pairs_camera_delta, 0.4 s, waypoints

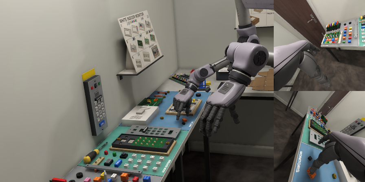R 232 125 1686, -13 96 23, -69 8 -72, 59, tips 15 -3 124, 25 97 126, 5 44 74, -11 40 66, -27 37 59. L 251 102 986, 11 95 30, 93 -21 31, 96, tips 15 12 123, 26 -105 124, 5 -106 125, -16 -106 122, -40 -102 103. Base. Camera 706, -11 -95 -30

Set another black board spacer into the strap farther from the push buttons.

R: position x=+0 y=+4 z=+2 rotation rx=-0.5 ry=+5.9 rz=-1.0 grip=-15 thumb thumb_x=+0 thumb_y=+8 thumb_z=-1 index index_x=-2 index_y=-17 index_z=-13 middle middle_x=+0 middle_y=+0 middle_z=+0 ring ring_x=+0 ring_y=+0 ring_z=+0 little little_x=+0 little_y=+0 little_z=+0 | L: position x=+0 y=+0 z=+0 | base forward=+0 left=+0 turn_left=+0.0
